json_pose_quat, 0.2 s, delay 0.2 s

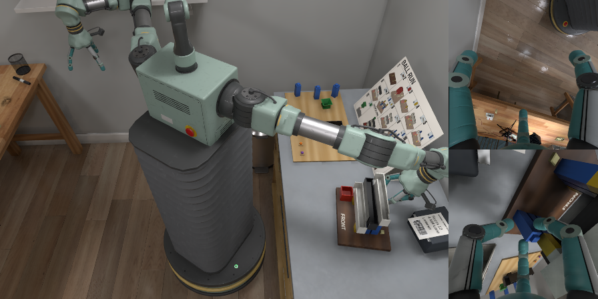R 224 -667 75, -22 42 -88, -39 79 47, 37, tips 0 -25 146, 23 14 146, -23 14 146. L 49 606 280, 0 0 -100, 0 -100 0, 142, tips 0 82 147, 71 -41 147, -71 -41 147. Base. Camera -608 -653 1170, 49 42 -77, 58 -81 -7
{"right": {"position": [0.224, -0.667, 0.075], "rotation": [0.061, 0.222, -0.944, -0.235], "gripper": 0.037, "thumb": [0.000, -0.025, 0.146], "index": [0.023, 0.014, 0.146], "middle": [-0.023, 0.014, 0.146]}, "left": {"position": [0.049, 0.606, 0.280], "rotation": [0.000, 1.000, -0.001, -0.001], "gripper": 0.142, "thumb": [0.000, 0.082, 0.147], "index": [0.071, -0.041, 0.147], "middle": [-0.071, -0.041, 0.147]}, "base": [0.000, 0.000, 0.000]}

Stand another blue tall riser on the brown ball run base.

{"right": {"position": [0.225, -0.670, 0.101], "gripper": 0.035, "index": [0.022, 0.013, 0.147], "middle": [-0.022, 0.013, 0.146]}, "left": {"rotation": [0.001, 1.000, 0.000, -0.001]}}
